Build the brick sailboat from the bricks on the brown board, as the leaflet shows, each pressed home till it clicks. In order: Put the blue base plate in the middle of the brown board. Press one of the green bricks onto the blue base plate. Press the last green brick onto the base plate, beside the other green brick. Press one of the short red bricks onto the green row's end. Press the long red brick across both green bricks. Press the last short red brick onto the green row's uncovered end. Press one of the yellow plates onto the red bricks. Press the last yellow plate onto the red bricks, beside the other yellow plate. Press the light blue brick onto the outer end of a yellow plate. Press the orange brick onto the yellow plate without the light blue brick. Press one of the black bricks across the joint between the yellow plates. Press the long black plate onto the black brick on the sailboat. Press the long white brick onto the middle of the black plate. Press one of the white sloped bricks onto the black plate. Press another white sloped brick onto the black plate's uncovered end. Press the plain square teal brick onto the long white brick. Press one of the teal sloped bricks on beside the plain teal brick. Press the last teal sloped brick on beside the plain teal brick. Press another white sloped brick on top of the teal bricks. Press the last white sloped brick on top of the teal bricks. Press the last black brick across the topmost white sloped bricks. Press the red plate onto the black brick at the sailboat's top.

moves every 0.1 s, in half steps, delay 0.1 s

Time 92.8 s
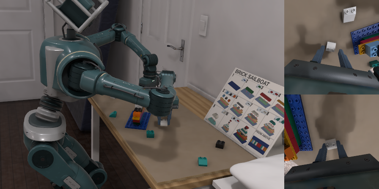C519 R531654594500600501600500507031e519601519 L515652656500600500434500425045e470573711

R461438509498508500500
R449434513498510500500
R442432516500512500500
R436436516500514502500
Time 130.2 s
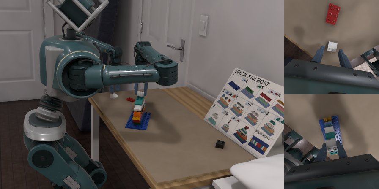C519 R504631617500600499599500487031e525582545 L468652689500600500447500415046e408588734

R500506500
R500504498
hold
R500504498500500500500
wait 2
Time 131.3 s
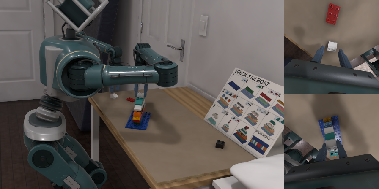C519 R504633617501600500599499487031e525583544 L468652689500600500447500415046e408588734

L502504500
R500514498 L502524498
R500504498 L500544498500502500493
R500502498 L500540498
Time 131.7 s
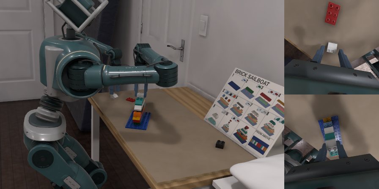C519 R504633617501600500599499487031e525583544 L468656689500600500447500415046e409588734

L500524500500500500500
L500512500
hold
hold
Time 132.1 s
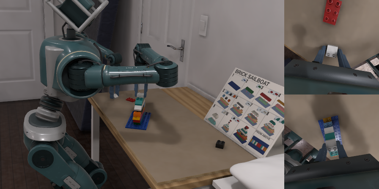C519 R504633617501600500599499487031e525583544 L468661689500600500447500415039e410589734

R500502498498500500515 L500500500500500500482
hold
R500500500
hold
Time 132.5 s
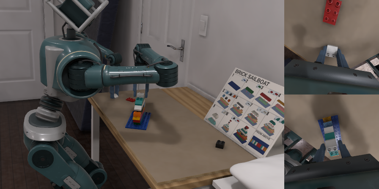C519 R504633616501600499599499487046e525583544 L468661689500600500447500415031e410589734

R500494502 L500494500500500500490
R500470500 L500466500500500500490
R504446497 L502438498500502500500
R520450483500502500500 L510436481500508500500
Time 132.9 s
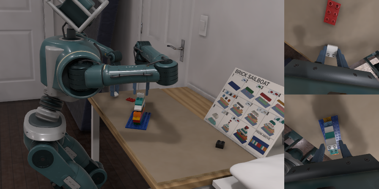C519 R504628617500600499599499487046e525581545 L468656689500600500447500415031e409589734

R542468468500506500500 L523448461500516502500e557466503
R564482453500508502500 L535452441500526502500e591458498
R578490446502508500500 L541452430500532500500e602452491
R579506443502508500500 L540454422500534500500
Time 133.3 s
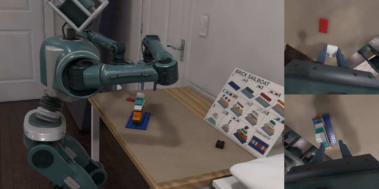C519 R515622609500600499598500482046e524578537 L474643679500600500434500425031e420583734

R579520443500508500500 L542456420500534500500
R579526443498506500500 L540458420498534500500
R579528443500508498500 L540458420498534500500
R578528446500508498500 L538460418500534500500e590458446
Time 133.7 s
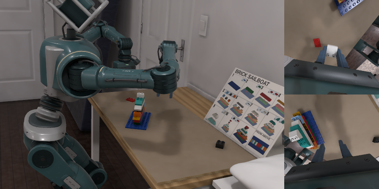C519 R532626596499600499597500477046e522582524 L483634662500600500417500444031e444572728

R577530444500508500500 L538462416500534500500e583456439
R578530446500508500500 L534464419498534500500
R578532446500508498500 L534464417498536500500
R578532446500508498500 L534466417500534500500
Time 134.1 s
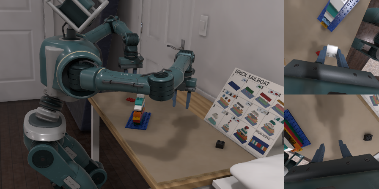C519 R549632584499600500596500471046e519586516 L491625644499600500405499468031e462564715

R577534444500508500500 L532470417500534500500
R578534446502508500500 L529482415500534500500
R578536446502508498500 L529496415498534500500e551494425
R576538446500508498500 L526508422498532500500
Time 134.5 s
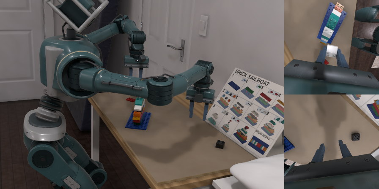C519 R566640571499600500594501465046e518589514 L498620625499600501400499494031e476560698

R574538448500508498500 L523514428500530498500
R568538453500506500500 L517516445500522498500
R561536458500506500500 L509516464498514500500
R546534470 L504512483
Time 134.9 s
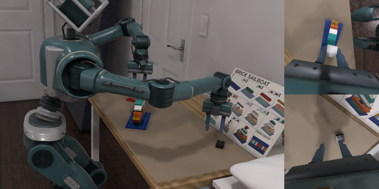C519 R582649560499600500592501460046e519592517 L502623611499600501401499513031e484561684

R530528480500502498500 L501506496500502500500
R515514492
hold
hold
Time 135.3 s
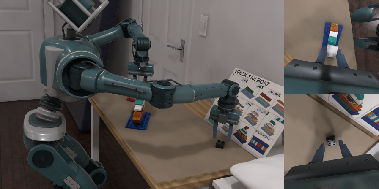C519 R587653556499600500591501459046e521595521 L502624610499600500401499515031e486562682

hold
L502506498
L501514496
L502526498
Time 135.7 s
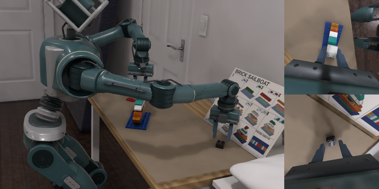C519 R587653556500600500591500459046e521595521 L503625609499600500401499515031e486563682

L500532500
L500526502
L500516502
L500508502
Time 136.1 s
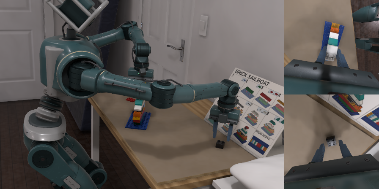C519 R587653556500600500591500459046e521595521 L503631610499600500401499515031e487565682

L500506502
hold
L500504502500500500500
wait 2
L500512502
L500518502
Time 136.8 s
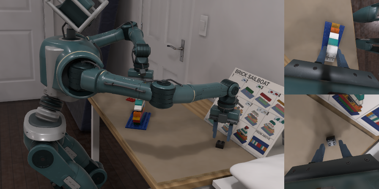C519 R587653556500600500591500459046e521595521 L503631610499600500401500515031e487566682

L500522502
L500522502
L500524502
R502506500 L500522502
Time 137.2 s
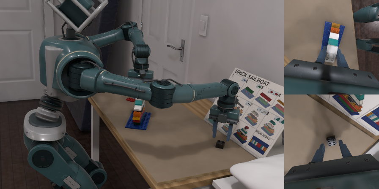C519 R587653556500600500591500459046e521595521 L503632610500600500401500515031e487567682

R500524500 L500512502
R500542500500498500493 L500502502
R500540500 L500500502
R500524500
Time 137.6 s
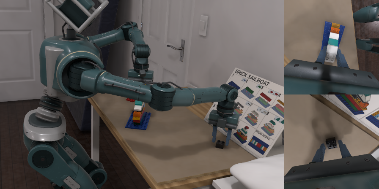C519 R587659556500600500592500460040e521597521 L503632610500600500401500515031e487567682

hold
R500502500
R500500500500500500482 L500500500500500500515
hold
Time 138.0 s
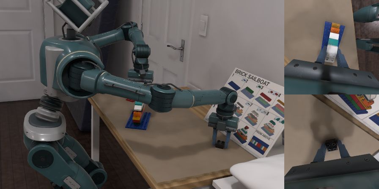C519 R587661556500600500592500460035e521598521 L503632610500600500401500515031e487567682

hold
L500500500
R500494500500500500490 L500496500
R500466500 L500472500
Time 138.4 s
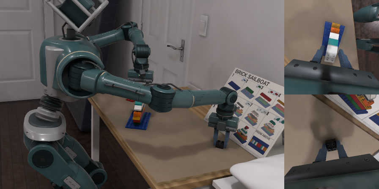C519 R587661556500600500592500460031e521598521 L503632610500600500401500515046e487567682

R496438503 L499448504500498500500
R478434515500498500500 L495448525500488500500
R457448528500496500500e490470471 L492464547500480500500
R437454543500494500500e488476469 L488478566500472500500e463482559
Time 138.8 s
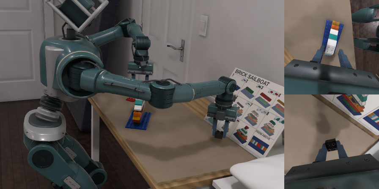C519 R584650558500600500592500461031e520594519 L502622613500600500400500509046e485563685

R420454553500492502500e488482473 L486488580500466500500e454484568
R414458556498492502500 L485506585502464502500
R414462556498492502500 L485524583500464502500
R415462558500492502500 L487534582500462500500
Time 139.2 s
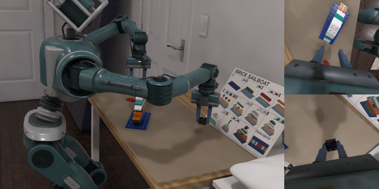C519 R567640570500600499594499466031e518589513 L499622631500600500401500484046e476560699

R413464560500492502500 L487538584502462500500
R413464560500492500500 L485540585502464500500
R413466560500492500500 L485542583500464500500
R413466560500492502500 L485544585500464500500
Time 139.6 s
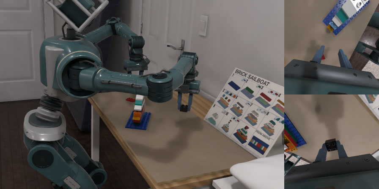C519 R548632582501600500596499472031e518586513 L496630649500600500410500457046e464566714

R413468560500490502500 L485546585500464500500e434528549
R413472560500490502500 L487548582500464500500e433526543
R411472560500492502500 L487550582502464500500
R411472560500492500500 L486550578502466500500
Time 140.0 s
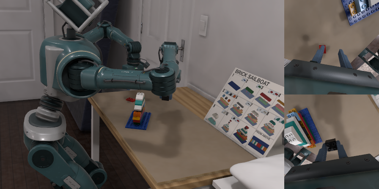C519 R529625596500600500598500478031e521583520 L493641667500600499425500434046e450572725

R413476558500492500500 L487550570500470500500
R418490555500492502500e510480561 L491542552500478500500
R426506550500492502500 L494534533502486500500
R444516538 L500518516
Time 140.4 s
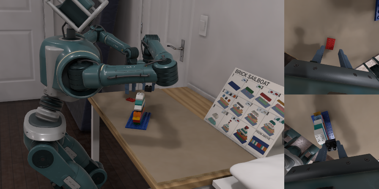C519 R510621608500600500599499484031e523578533 L490651681500600500440500420046e437580731

R463518525500498500500 L501504504500498500500
R481512513
hold
L500500500
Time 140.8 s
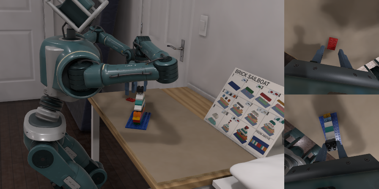C519 R503624613501600500599499486031e524578541 L490652682500600500442500419046e436581732

hold
hold
R502506500502500500500
R502512502
R500512500502500502500
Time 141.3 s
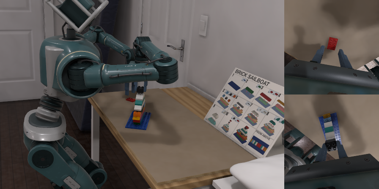C519 R504625613501600500599499486031e524579541 L490652682500600500441500419046e436581732

R498510500
R500508500
hold
R500504498
hold
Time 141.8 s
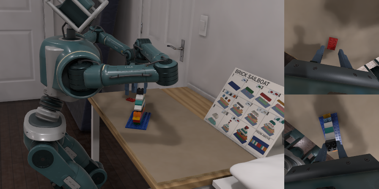C519 R503626613500600501599500486031e525580540 L490652682500600500441500419046e436581732

hold
R500512500
R500518498
R500522498
R500524498
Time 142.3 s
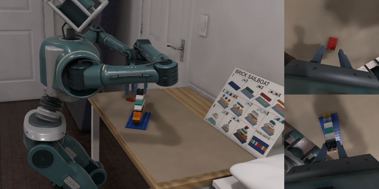C519 R503627613500600502599500486031e525581540 L490652682500600500441500419046e436581732

hold
R500522498 L502506500
R500512498 L502526500
R500502498 L502544500500500500493
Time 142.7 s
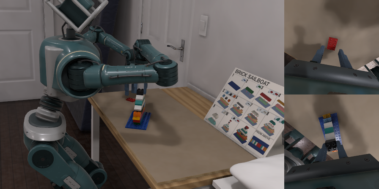C519 R503627613500600502599500486031e525581540 L490653682500600500441500419046e436581732

R500500498 L500542500
L500528500
L500512500
R500500500
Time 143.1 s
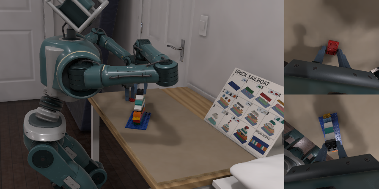C519 R503627613500600501599500486031e525581540 L490661682500600500441500419039e438584731

hold
R500500500500500500515 L500500500500500500482
hold
hold
hold
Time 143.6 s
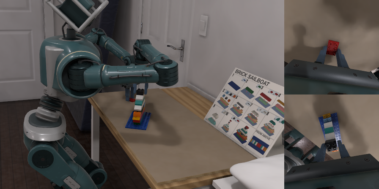C519 R503627613500600501599500486043e525581540 L490661682500600500441500419031e438584731

R500496500 L500494500500500500490
R500474500 L500466500500500500490e496482499
R504450497 L502438498500502500500
R521452487 L503432479500510500500
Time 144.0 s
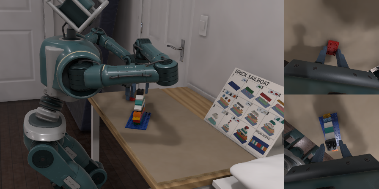C519 R504625613500600501599500486046e524579540 L490658682500600500441500419031e437583731

R545468476 L507440459500518500500
R568480463 L512440440500526502500
R579488453 L514440426500534502500
R582502451 L516440419500538500500e566456463
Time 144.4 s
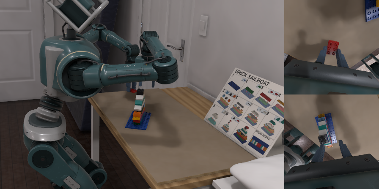C519 R512617608500600501599500486046e523577534 L492644674500600500432500427031e442576729

R582514451 L516442419500536500500e563456459
R583522453 L516444421500536500500e561460456
R581524455498500498500 L514448422500536500500e558464450
R575528458 L514450422498536500500e555466444
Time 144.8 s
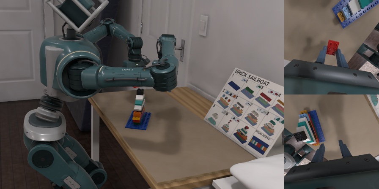C519 R531619597499600501599501486046e521580523 L495631656500600501414500449031e457567720

R568528461 L516452419498536502500
R549528471 L516452421500536500500
R532526482 L516458421500536500500
R515514492 L514472422498536500500
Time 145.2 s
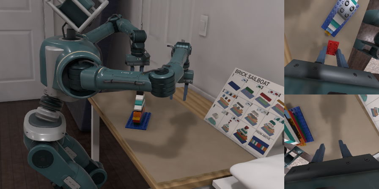C519 R545625589500600500599500486046e520584519 L499620639500600500403500475031e469560707

L514488422498536500500
L514502426500534500500
L513512432500532500500
L510518450498524500500
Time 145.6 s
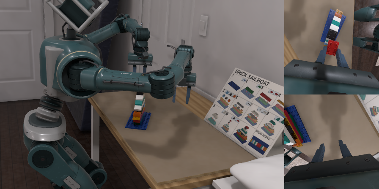C519 R547627588500600500599500486046e520585518 L502616622499600500400499502031e479559693

L508518467498516498500e516504472
L504512485
hold
L500500500
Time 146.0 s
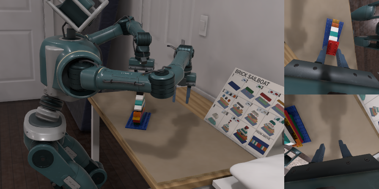C519 R547627588500600500599500486046e520585518 L503619614500600500401500515031e483560686

hold
L500500500
L500506500
L500512500
L500512500
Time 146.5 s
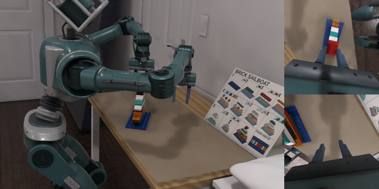C519 R547627588500600500599500486046e520585518 L503620614500600500401500515031e483560686

L500510500
L500506498
L500504498
hold
